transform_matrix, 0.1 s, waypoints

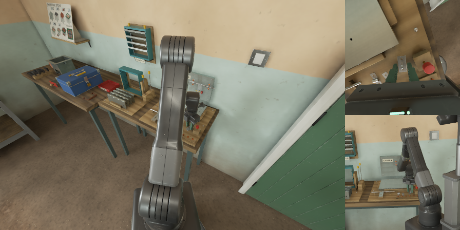R 520 -205 20, 0 0 -100, -87 -50 0, 26. Base. Camera -85 -12 698, 73 -10 -68, -13 -99 0
matrix: 0.496 -0.868 -0.002 0.520 -0.868 -0.496 -0.001 -0.205 -0.001 0.002 -1.000 0.020; gripper: 0.026
base: 0.000 0.000 0.000

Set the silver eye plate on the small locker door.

matrix: 0.485 -0.875 0.003 0.520 -0.875 -0.485 0.000 -0.206 0.001 -0.002 -1.000 0.021; gripper: 0.000
